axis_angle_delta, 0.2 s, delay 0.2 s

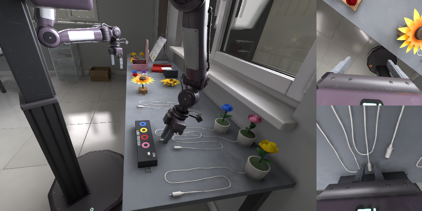R 248 -391 17, -32 20 -93, -52 -85 0, 26. L 366 249 167, 0 0 -100, 0 -100 0, 110. Base. Camera -102 -720 456, 58 64 -50, 76 -65 5

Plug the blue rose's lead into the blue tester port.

right position: 0.0 0.0 -0.2; rotation: -0.32 -0.95 -0.03 0.4; gripper: 0.0
left position: 0.0 0.0 0.0; rotation: -0.58 -0.81 0.01 0.1
base: 0.0 0.0 0.0
